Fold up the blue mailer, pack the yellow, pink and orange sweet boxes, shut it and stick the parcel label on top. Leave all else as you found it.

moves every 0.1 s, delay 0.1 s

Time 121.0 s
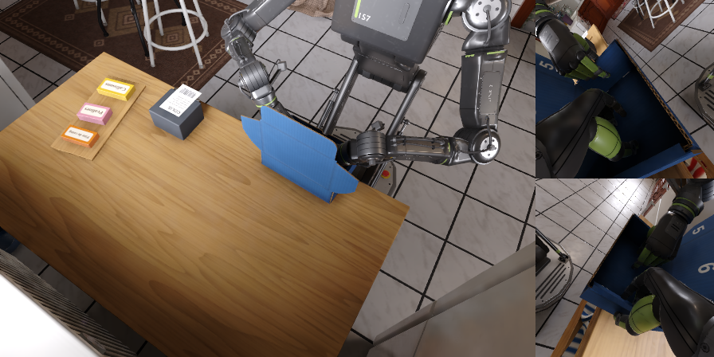C559 R509719416490599508578513439011t515529624i515566625m507543571r490541563l478539557e477686494 L541726391495600492582499443030t515484625i515422626m506456574r490460566l478461559e633690388

Rt500509498i501490498r500500499l500501498
R498500500t501510497i501489497m500500499
R498499500499499499500t501511497i501489497r500500499
R498499500t501512497i502487497
R498499500t501513496i502486496m500501499r500500499
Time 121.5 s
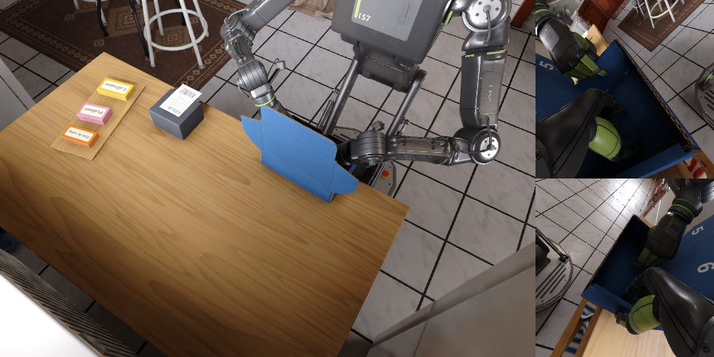C559 R509719416491599507579511439006t515532623i515563624m507543569r490541561l478540555e477686495 L541726391495600492582499443030t515484625i515422625m506456574r490460566l478461559e633690388

Rt502514496i503484495
Rt502516495i503482494r500501499l501500499
Ri503481494m500500499 Lt502495499
Rt502517494i503479493r500501499l500500499
Rt502519493i504479492
Rt502520493i504478492m500500499r499500499l500500499 Lt502495500
Rt502521492i503478491
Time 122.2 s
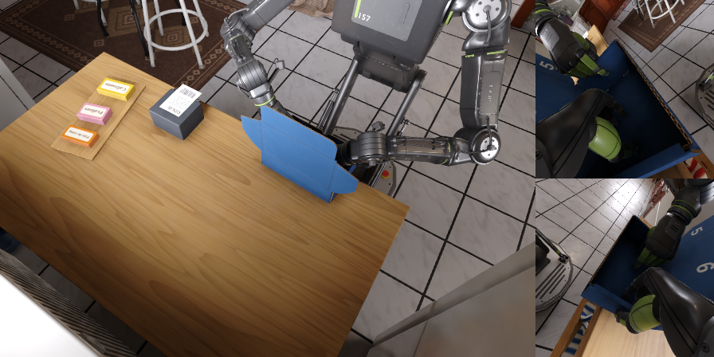C559 R509719416491599507579511439005t515533623i516562625m507544567r490542560l478540554e477686495 L541726391495600492582500443030t515484624i515422625m506456574r490460566l478461559e633690388

Rt502522491i503477490r500500499 Li500495500
Rt502523491i504476490m500500499
Rt503524490i504475489
hold
Rt503526489i504473488m500500499r500501499l500501499
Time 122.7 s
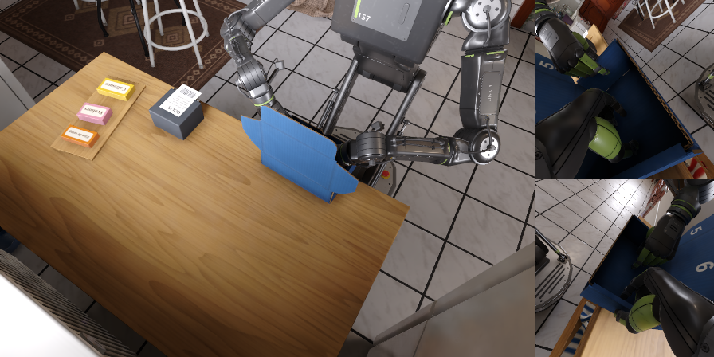C559 R509719416491599507578511439005t516533624i517562625m507544566r490542559l478540553e477686495 L540726391495600492582500443030t515484624i515422625m506456574r490460566l478461559e633690388

Rt503527489
Rt504528488i506472487m500501499r500500499 Li499496501
Rt504529487i506471486r500500499
Rt504530486i506470485l500500499
Lt502494501
Rt504532485i506469484m500500499r499501499
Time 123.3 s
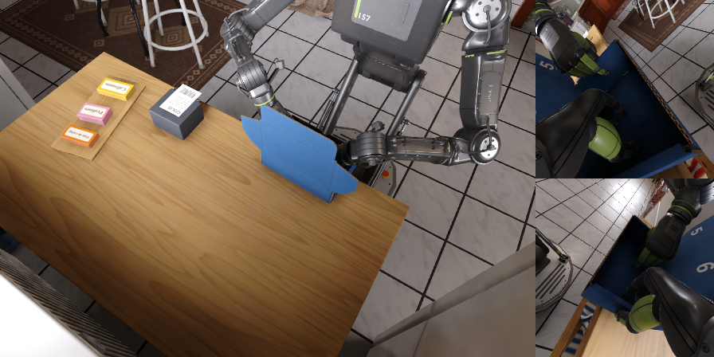C559 R509719416491599507579511439005t515533623i516562624m507545564r490542557l478541552e477686495 L540726391495600492582500443030t515485624i515423625m506456574r490460566l478461559e633690388

hold
Li499495500
Ri506468484r500500499 Lt501494500
hold
hold
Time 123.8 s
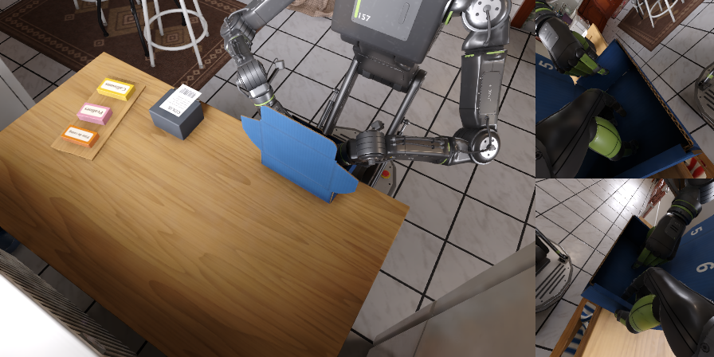C559 R509719416491599507578511439005t515533623i516561624m507545563r490543556l478541551e477686495 L541726391496600492582499443030t515484625i515422625m506456574r490460566l478461559e633690388

hold
hold
Lt502495500
Rt505532485i506471485m500500499
Li499496501
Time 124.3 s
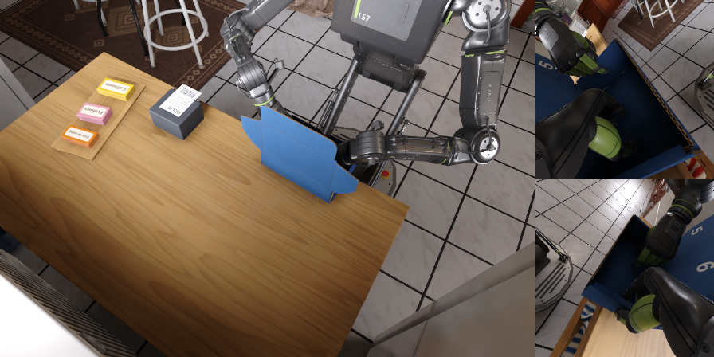C559 R508719417491599507578512439000t516535623i516556623m507545563r490543556l478541551e477686495 L540726391496600492582499443030t515484625i515422625m506456574r490460566l478461559e633690388

Rt504533484i505475486 Lt502495499
hold
hold
hold
R499498500497500495500 Li499494501
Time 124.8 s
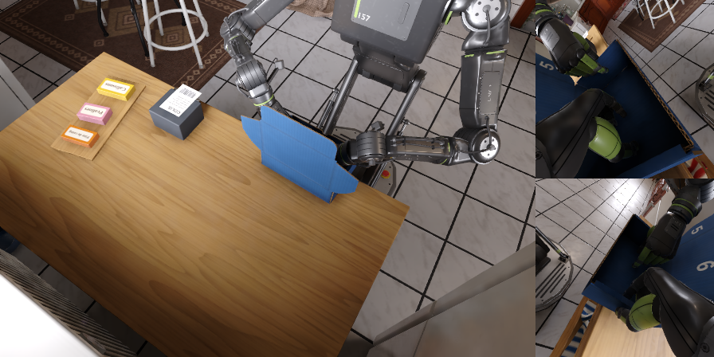C559 R508719417491599507578512439000t516537623i517555623m507545562r490543556l478541551e477686495 L540726391495600492582500443031t515485624i515423625m506456574r490460566l478461559e633690388

R497497502493500491500 Lt501493500
R497497503491500489500 Li499494500
R496497503492500490500t505531484i506472485 L502515500500499498500
R497497502495500493500 Li499494500
Lt502494500
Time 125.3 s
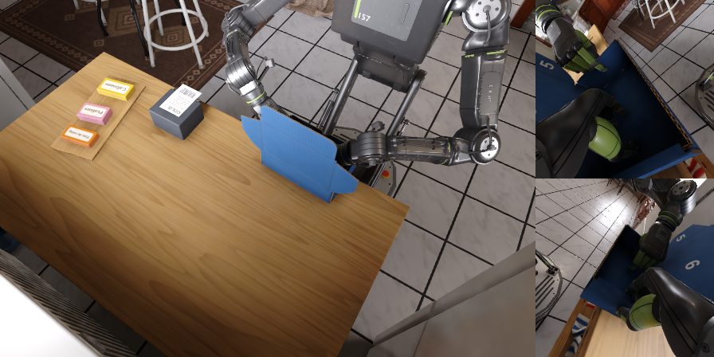C559 R508718417506600496579493439000t516539623i516557624m507545562r490543556l478541551e477687503 L541726391495600492583500444030t515484624i515422625m506456574r490460566l478461559e633690388

R499497500
hold
R499498500t505527486i506473485l500501499
R499500500t504523489i505477488
R499503500t504521491i504479490 Lt502495500i499496500
R499506500t504519492i504481491l501500500
R499508500t503518493i503483492
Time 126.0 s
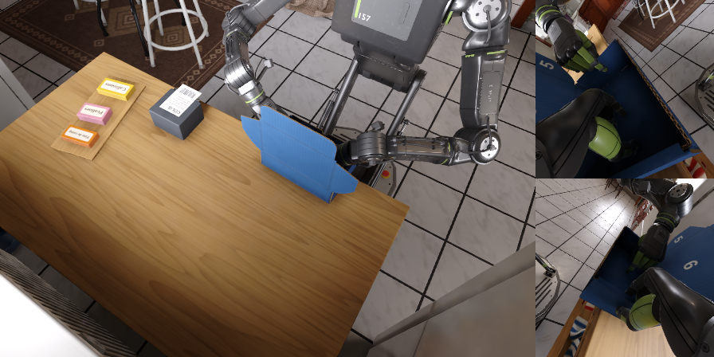C559 R508719417507600494579491439000t516538623i516556624m507546562r490543556l478542551e477687504 L541726391495600492583500443030t515483624i515421625m506456574r490460566l478461559e633690388

R499511500t503517493i503484493
R498514500t503516493 Li500497501
R498516500t502516494 Lt503496501
R498517501t501516494i503485494
R498519501
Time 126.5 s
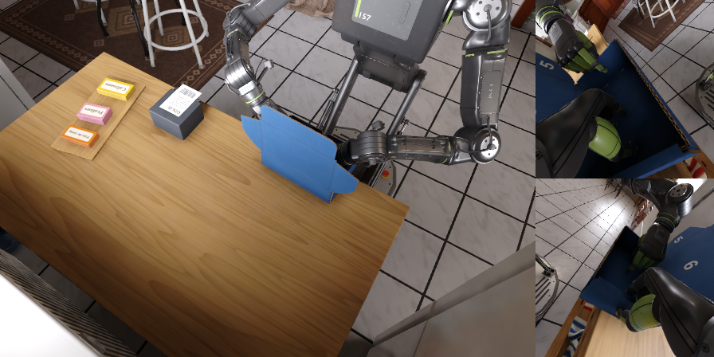C559 R508719417507600493579490439000t516537623i516555624m507546561r490543556l478542551e478687504 L541726391495600492583500444029t514483624i514421625m506456574r490460566l478461559e633690388

R498519501i502486494 L500516500t504497500
R497520501
Rt501517494 Li500497501
Ri502488494
Li500497500
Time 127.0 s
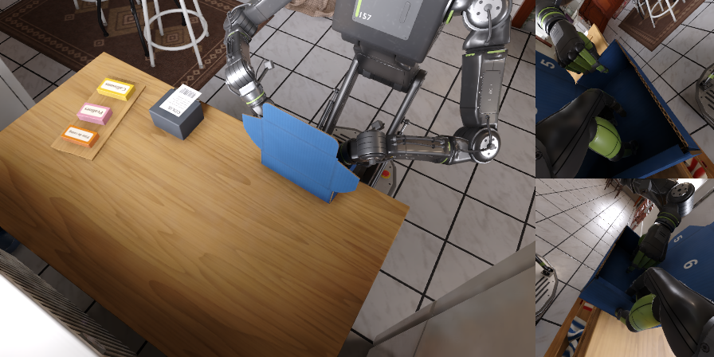C559 R508720417507599492579490439000t516536623i516554624m507546560r490543556l478542551e478688504 L540726391495600492583500444030t514484625i515422626m506456574r490460566l478461559e633690388

Lt504496500
hold
R497517501 L501514500
R498509500 L501503500i501497500
R499500499 L501490500
R499498498 L499472501t503498500
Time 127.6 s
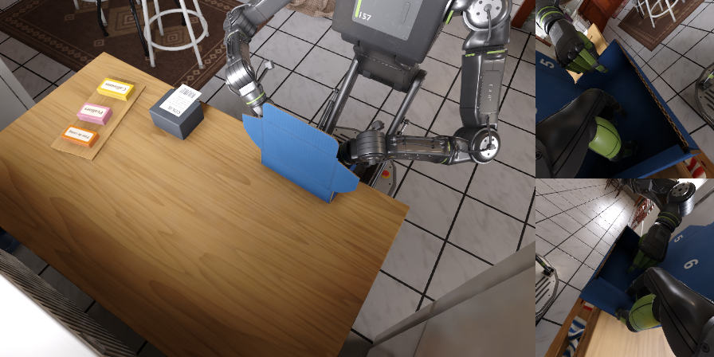C559 R508720417506600493579491439000t515536623i517555623m507546560r490543556l478542551e478688504 L541726391496600492583499444029t516482625i515421625m506456574r490460566l478461559e633690388

L500457500t499502500i500502500
L505455499501500500500t497503500
L511460496502500501500t497503500i499503500
L522474489505499501500
L532488482508499501500
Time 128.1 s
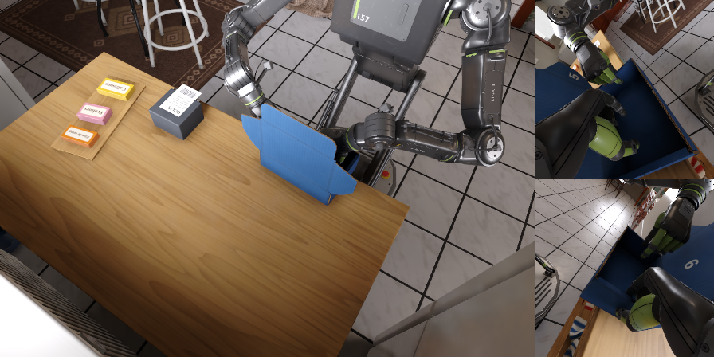C559 R507719416507600495579491439000t515536623i516555623m507545561r490543556l478542551e478687504 L543705390495600495583501444029t516483625i515422625m506456574r490460566l478461559e635682382

L533496482508500501500
L526498486506500500500
Rt502516495 L514499493
hold
L500499501500500500500
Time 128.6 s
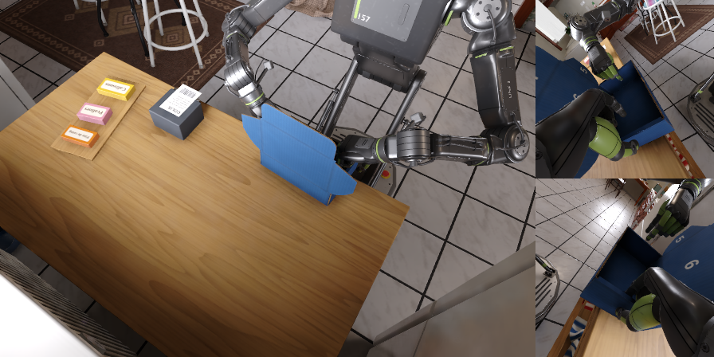C559 R508719416507600495579491439000t515536623i516556623m507545561r490543556l478542551e478687504 L556703383495600505583507445029t515484625i515423625m506456574r490460566l478461559e644681382

hold
hold
hold
R501499501 L500500501
R502499502 L500501502
R502499503
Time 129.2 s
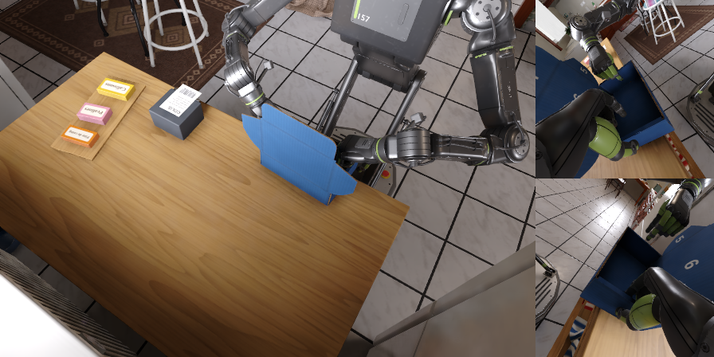C559 R508719416507600495579491439000t515536624i516556623m507545562r490543556l478542551e478687504 L555703383495600505583507445029t515484625i515423625m506456574r490460566l478461559e644681382

hold
hold
L500501500t499499500i500501500
L500510496500502500500t499495500i500505500
L499519493500504501500t500495500
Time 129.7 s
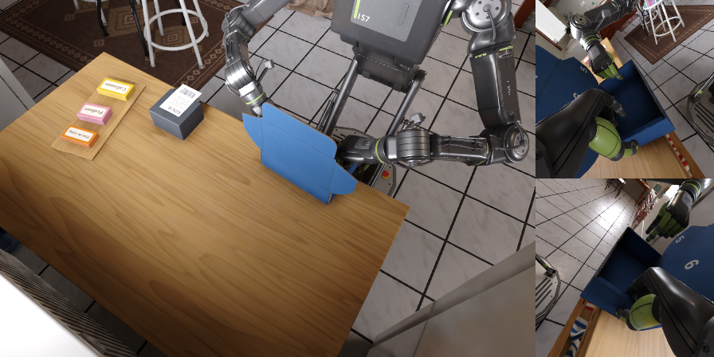C559 R508719417507600495579491439000t515536624i516556623m507545562r490543556l478542551e478687504 L555704383495600505583507445028t515483625i515423625m506456574r490460566l478461559e644681382

L498522492499504501500t500495500i500505500
L498519493499504501500t500495500i500505500
L499511496t500496500i500505500
Lt500495500i500505500
L501500501t500495500i500505500
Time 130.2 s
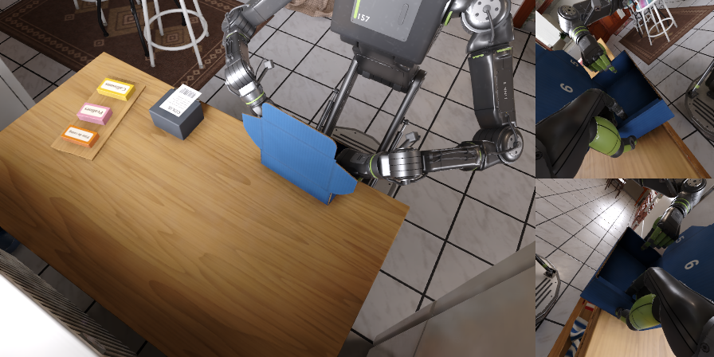C559 R508719417507600495579491439000t515536624i516556623m507545562r490543556l478542551e478687504 L554714379494600505579508440017t515475625i515431625m506456574r490460566l478461559e643683384

Lt500495500i500505500
Lt500495500i500505500
Lt500495500i500505500
Lt500495500i501505500
Lt500495500i501506500
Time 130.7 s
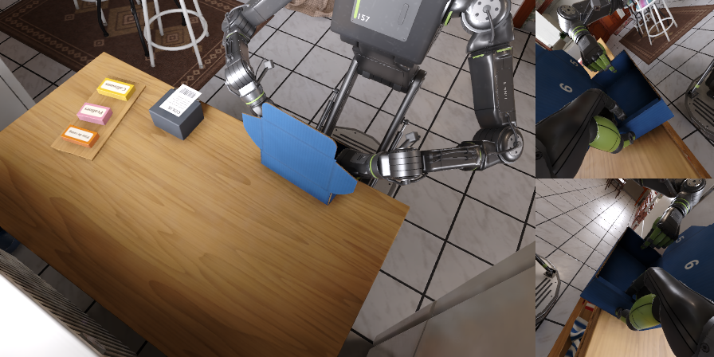C559 R508719417507600495579491439000t515536624i516556623m507545562r490543556l478542551e478687504 L554714380494600505579508440005t515468625i515439626m506456574r490460566l478461559e643683384

Lt500495500i500502500
Lt500495500i500500499
Lt500495499i500500499
Lt500493498i501509498
Lt502480491i504524491m500500498r500500498l501499498
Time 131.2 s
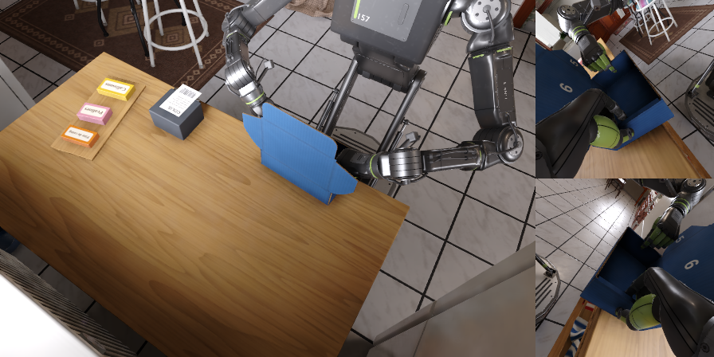C559 R508719417507600495579491439000t515537624i516556623m507545562r490543556l478542551e478687504 L554714379494600505579508440000t515462625i516440625m506456574r490460566l478461559e643683384

Lt504469484i507535482m500500497r500500497
Lt505466481i507537479m500500497l501500497
Lm500500497r500500497l501500498
R496499498500499500500 L497499499m500500497r500500497l500500498
R487499494500498500500 L489499497500498500500m500500497l500500498
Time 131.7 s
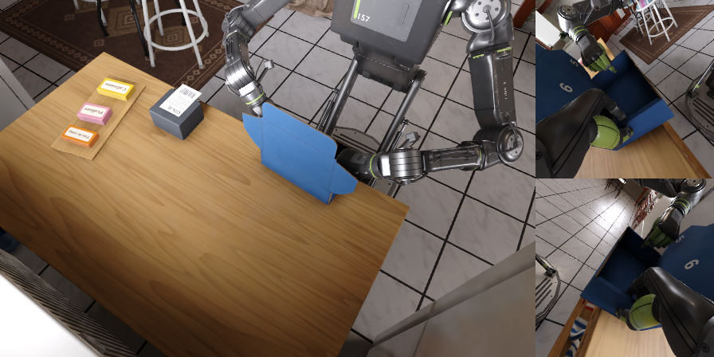C559 R508719417507600495579491439000t515537624i516556623m507545562r490543556l478542551e478687504 L554714379494600505580508440000t515460624i516442626m507456570r490460562l479460556e643683384

R477499489500497500500 L481499495500497500500m500500497r500499497l500500498
R470498486500496499500 L475498493500496500500
R466499484500495499500 L472498492500495500500m500500497r500499497l500499498
R465499483499495500500 L471499491499495501500
R469499485499496500500 L474499493499496501500m500500497r500499498l500499498
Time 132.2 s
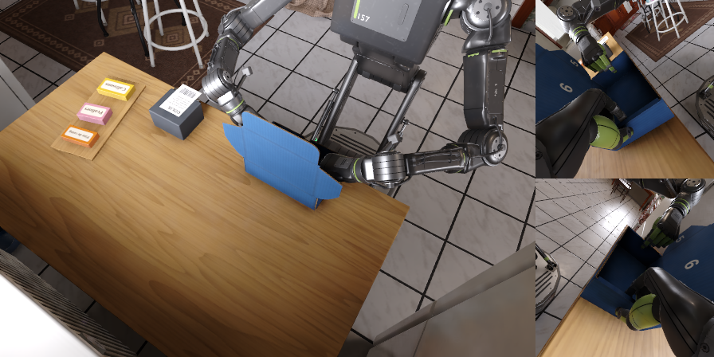C559 R493719410508600496583491445000t515537624i516556623m507545562r490543556l478542551e476685496 L542714376494600505584508446000t515460624i516442625m507456565r490459558l478460553e633683382

R475499488500497500500 L479499494500496500500
R484498492500497500500 L486498496
R494498497 Lm500499499r500499499l500499499
L500499501
L501499501
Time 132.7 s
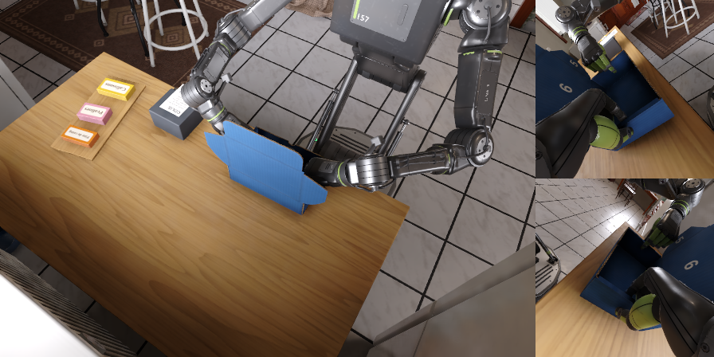C559 R483719405509600496586491449000t515537624i516556623m507545562r490543556l478542551e475681487 L534714373493600504586508449000t515460624i516443625m507455563r490458556l478458551e624682382

R501499501
Rt500508497i501493497 L501498501t502482493i503519492
R500498500t499500500i500499500 L501497501t500501500i500501500
R501497500t500498500i500502500 L501497500t500502500i500498500
Rt500496500i500504500 Lt500503500i499496500
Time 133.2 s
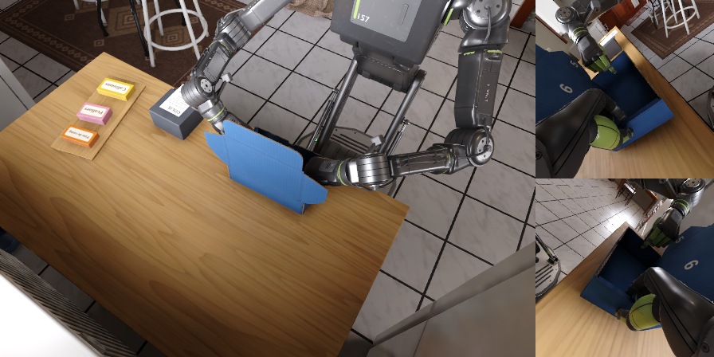C559 R483719405509600496585491449001t515535624i516557624m507545562r490543556l478542551e475681488 L534713373493600504586508449000t515463624i516441626m507455563r490457556l478458551e624682382

R501490501t500488500i499512501m500500502r500499502l500499501 L501490500t500511499i499490499m500500502r500501502l500501501
R501476501t500476500i499526501m500499507r500500504l501497503 L501475501t501524499i500478499m500502506r500503503l501503503
R502464502500501501500t500471500i499530501m499499506r500499504l500499504 L509466501499498500500t500532500i499470499m500501504r500502506l501501504
R505458505501503501500t500479500i500520500m499500506r500497504l500499503 L523465503499495499500i500478500m500501507r500501504l501502504
R511461512502508502500i500509500m500500506r500498504l501499505 L537470504499491498500m499500506r500500503l501501505
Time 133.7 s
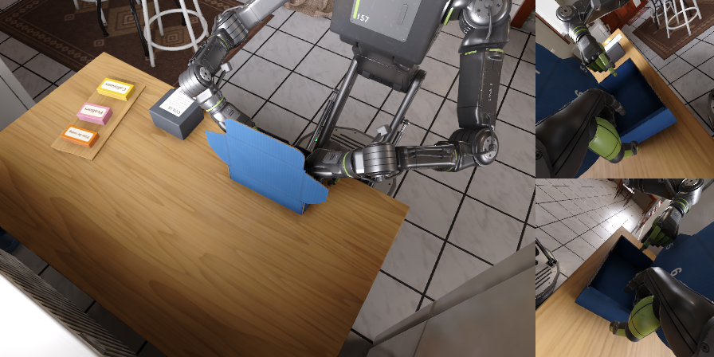C559 R484708405508600496585491448042t515508624i515587625m506544568r490542560l478540554e473679487 L536703373493600503587507451041t515491624i515413625m507456568r490460561l478460554e625680380

R519470521502513503500m500500505r500498504 L547478504499489497500m499500505r500500502
R526480528503516503500r500500502l501500504 L552484504499488497500m500500503r500500502l500499503
R527483530503518503500r500500502l500500502 L554486505499487497500r500500502l500500501
R524485527503517503500 L549488505499488497500r500500502l500500501
R520487522503514502500 L541489504499491497500r500500502
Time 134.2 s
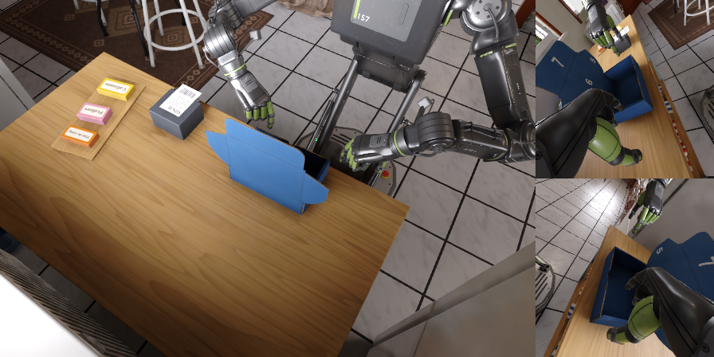C559 R494694418501600499568498427051t515502624i515592625m506544574r490540565l479539559e469676500 L562692375497600499596502471051t515498624i515408625m506457574r490460564l479461559e649676380

R514491514502509501500r500500501 L527492502500494497500
R506496506 L512496501
hold
L500500501500500500500
hold
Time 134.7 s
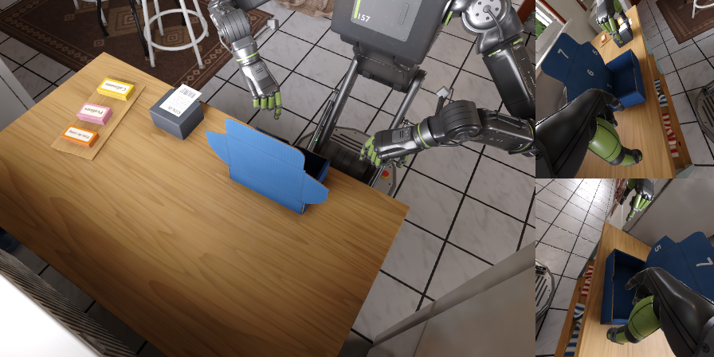C559 R499691422499600501560501420051t515502624i515592625m506544574r490540566l479539560e468674505 L572690376500600499598499478051t515498624i515408625m506457574r490460566l479461559e661672382

hold
hold
hold
R500498501
hold
hold
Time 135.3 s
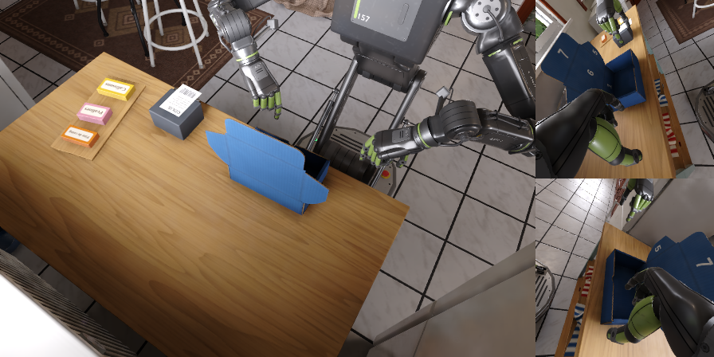C559 R499691422499600501560501420051t515502624i515592625m506544574r490540566l479539560e468674505 L572690376500600499598499479051t515498624i515408625m506457574r490460566l479461559e661672382

hold
B500499500
B500495500
B501489500
B502483500
R498500503 B502477500
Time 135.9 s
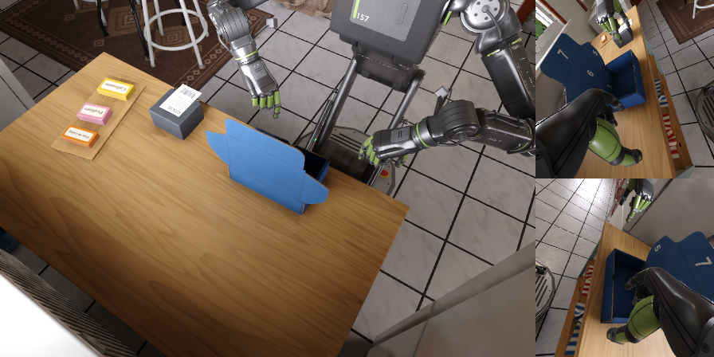C559 R498691423499600501560501420051t515502624i515592625m506544574r490540566l479539560e466674506 L571690377500600499598500479051t515498624i515408625m506457574r490460566l479461559e660672384

B502471500
B503466500
B503461500
B504457500
L499499501 B504452500
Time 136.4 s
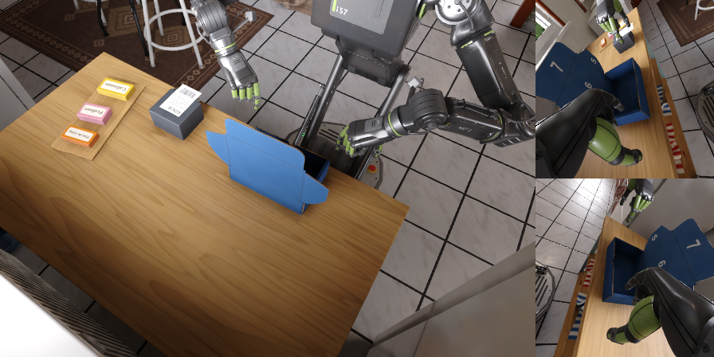C559 R483691431499600501560501420051t515502624i515592625m506544574r490540566l479539560e452674514 L556690385500600499598500478051t515498624i515408625m506457574r490460566l479461559e645672391

B504448500
B504444500
B505442500
B506438500
B506436500
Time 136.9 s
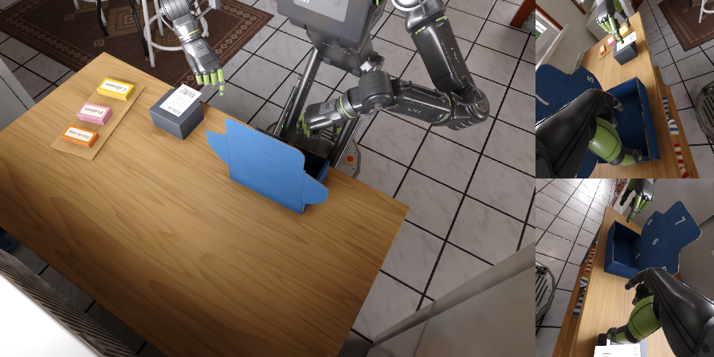C559 R457691445499600501560501420051t515502624i515592625m506544574r490540566l479539560e426674528 L530690398500600499598500478051t515498624i515408625m506457574r490460566l479461559e619672405

B505434500
B505432500
B506431500
B506431501
B506431500
